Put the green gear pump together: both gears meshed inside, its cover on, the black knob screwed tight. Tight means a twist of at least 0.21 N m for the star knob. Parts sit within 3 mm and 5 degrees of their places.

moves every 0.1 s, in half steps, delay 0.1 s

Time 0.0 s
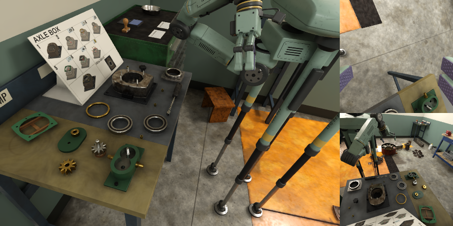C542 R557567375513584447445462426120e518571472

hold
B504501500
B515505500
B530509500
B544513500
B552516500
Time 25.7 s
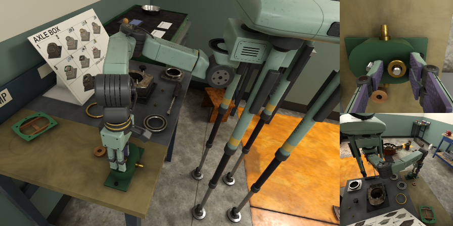C542 R472625339500600500475500403041e469574429

R486410543478492526500
R477424574470490536500e519482629
R470448598471490542500
R467472611482496535500
R466488622496504517500
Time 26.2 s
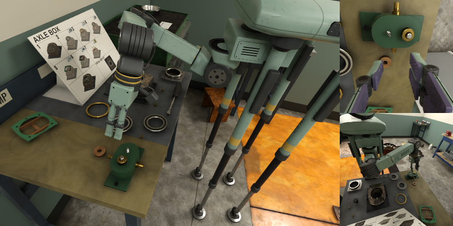C542 R467606357472594478486473405041e476569461

R465494628506512507500
R466500630509516502500
R466502632508518500500
R470502629508518500500
R474502630510520500500e560524576
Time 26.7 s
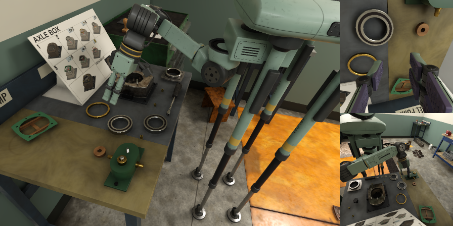C542 R458604392464592485476475406041e492575489

R478500629508520498500e569518572
R483500634508522498500e592492572
R492500634508522500500e598488564
R501500631508522500500e592504556
R508502632508524498500e605490550
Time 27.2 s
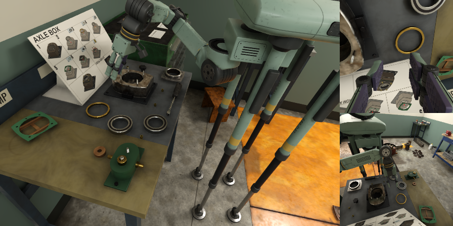C542 R454604428462593498458481411041e516577508

R517502630508524498500e611484543
R528500631508524498500
R537500625506522499500e604510528
R545504623505524497500e620490518
R549514616502526489500e603494510
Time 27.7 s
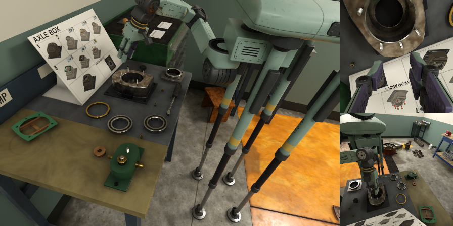C542 R461605463465593511440487421041e547576517

R549530609492530475500e579496503
R544552594481528464500e553490497
R537574573475524459500
R524582548479518464500
R512578522489510480500
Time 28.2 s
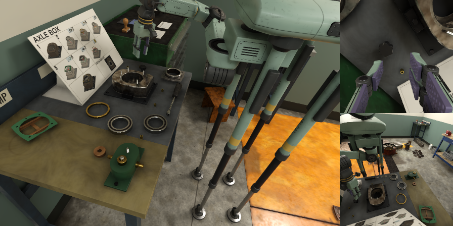C542 R473618489494600503420497440041e559579518

R503552503496502493500
R502522500
hold
hold
hold
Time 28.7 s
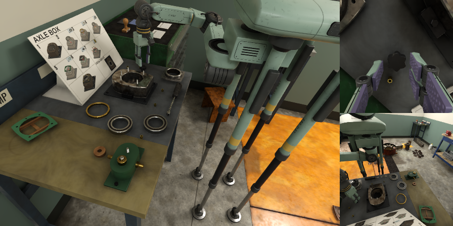C542 R474627490500600500419500442041e558582519

R498516500
R496532501
R498534500
R500528500500498502500
R500514500
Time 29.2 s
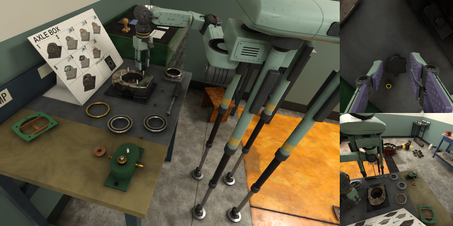C542 R473634490500600500419500441041e558585519

hold
R500500500
hold
R500500500500500500480
hold
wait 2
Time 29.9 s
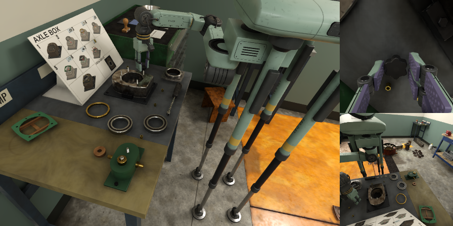C542 R473634490500600500419500441032e559586519

hold
hold
hold
hold
R500494500
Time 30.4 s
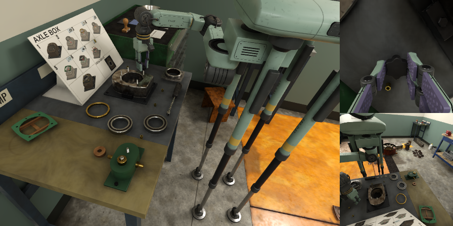C542 R473634490500600500419500441031e559586519

R500464500
R498430499505496505500
R492408485517482519500
R485400471527468533500
R475408450529458536500
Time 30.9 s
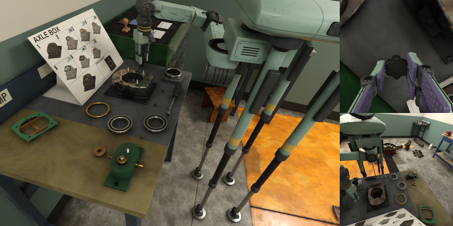C542 R473621489493600505423498436031e559579518

R466424428526452531500
R458446405517448519500
R452466390510446506500
R454484388506446499500
R455494383506444499500
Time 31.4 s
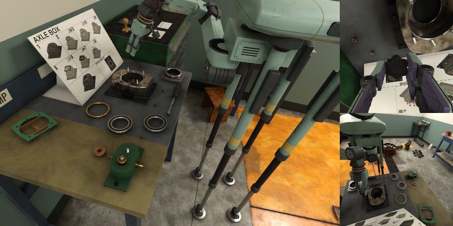C542 R462602465466593513464500407031e545570515

R463500381508444498500
R473500381508444500500
R482500377506444501500
R490500377506442501500e418486458
R499500377508442500500
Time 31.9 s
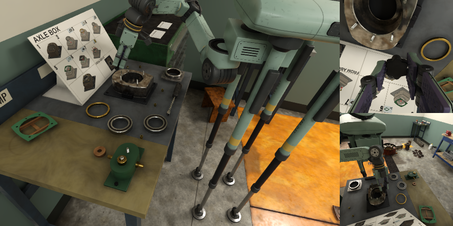C542 R454602432463593501516508402031e519565506

R509500376508442500500
R517500376507444502500e409514446
R521500377507444502500e405524439
R528502380507444502500e417510432
R534500378507446502500
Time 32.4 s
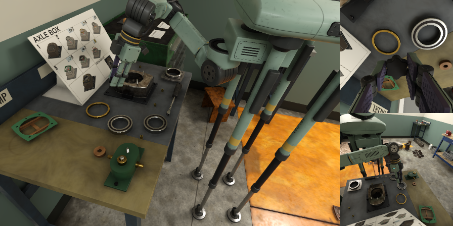C542 R458602398465593489565516425031e496566489

R539500381505450503500e433500420
R541502381504450501500e423522406
R539508383509458487500e427514386
R540514387520468470500e439494362
R539524392528472462500
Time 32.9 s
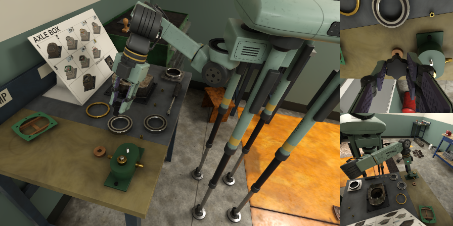C542 R468603366477596483591515462031e477566459

R535536407530478464500
R522548439521486476500
R510552473508494490500
R503534495
hold
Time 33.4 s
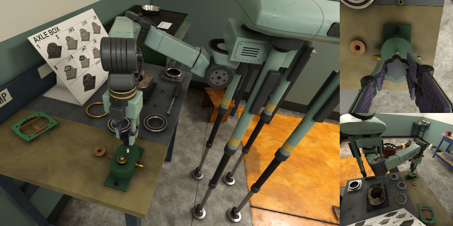C542 R475614348501600500597499477031e471570437

hold
hold
R500506500500494500500
R498512500500488500500
R498514500
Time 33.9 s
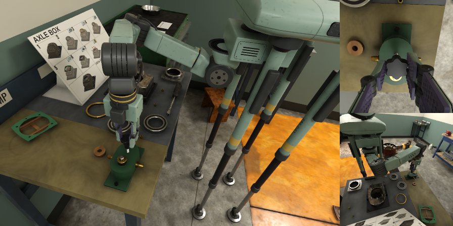C542 R475615349501600500598499478031e470570438

R500512500
R500512500
R500514500
R500512500
R500508500
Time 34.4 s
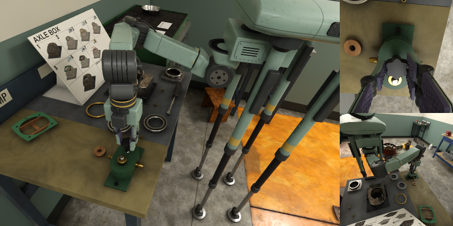C542 R474619349501600500598499482031e470573438

hold
hold
R500502500500550502500
R500500500500600502500
R500500500500618500500
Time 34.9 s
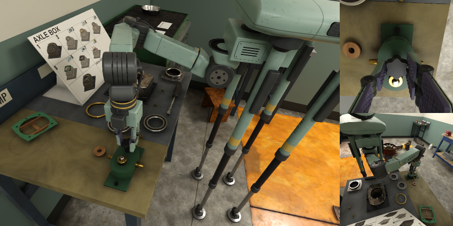C542 R475620349501600500590499457031e471570439

R500500500500616502500e507482502
R500500500500618502500
R500500500500620500500e498502500
R500500500500620500500
R502500500500616500500e501496498
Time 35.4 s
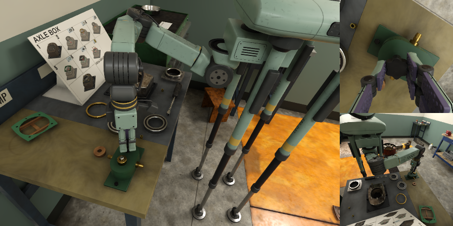C542 R475620349500600499513499401031e472567439

R502500500500620500500e500502498
R500500500500620500500e497506497
R500500500500620500500e500500498
R500500500500620500500e500502498
R500500500500618500500e500502498
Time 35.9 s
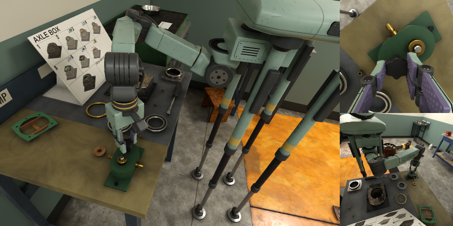C542 R475620349500600500417500445031e472567439

R500500498500620500500e502494500
R500500498500620500500e500500498
R500500500500618500500e500500500
R500500500500618500500e500502500
R500500500500618500500e500500500
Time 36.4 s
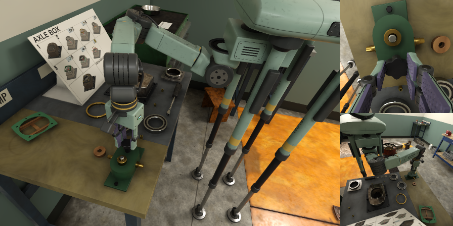C542 R475620348500600500414500551031e472567438

R500500500500618500500e498504499
R500500500500620500500e502494501
R500500500500620500500e500502500
R500500500500618500500e500498502
R500500500500618500500e498504500
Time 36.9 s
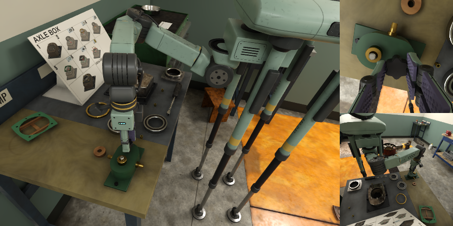C542 R475620348500600500509500600031e472567438

R500500500500620500500e502496501
R500500500500618500500
R500500500500610500500
R500500500500568500500
hold
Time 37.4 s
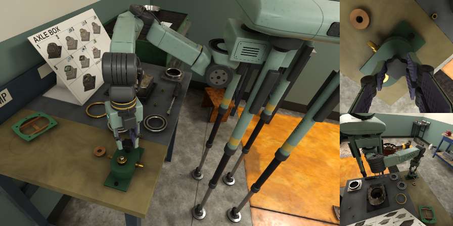C542 R474620349501600500595499532031e474561439

R500500500500504500500
hold
hold
R500500500500450500510e487526499
R500500500500400500508
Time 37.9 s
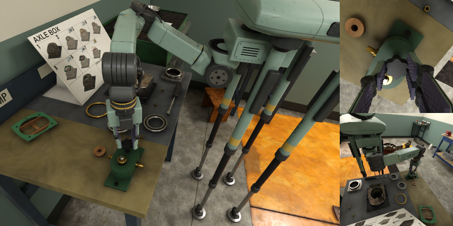C542 R475620349501600500591500542033e474563439

R500502500500384500500
R500502500500382502500
R500500498500382502500
R501500498500380500500e487538489
R502500500500384500500
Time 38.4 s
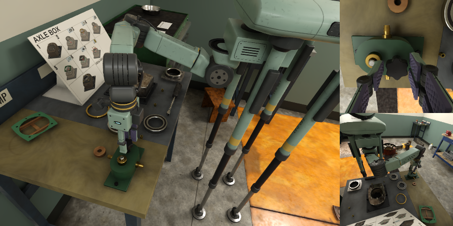C542 R475620348500600500502500600039e469573437

R500500500500384500500
R502500500502382500500e500500498
R500500500502380500500
R500500502500380500500e503490503
R500502502500382500500
